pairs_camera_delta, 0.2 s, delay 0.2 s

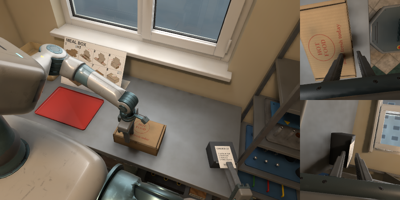R 361 310 949, -3 -61 79, 5 -79 -61, 30. L -103 180 1023, -5 66 75, -32 70 -63, 42. Base. Camera 968, 5 -68 -73

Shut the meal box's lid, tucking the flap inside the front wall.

R: position x=+0 y=+1 z=+0 | L: position x=+1 y=-7 z=-8 rotation rx=-1.6 ry=-0.3 rz=+0.1 grip=+1 | base forward=+0 left=+0 turn_left=+0.0
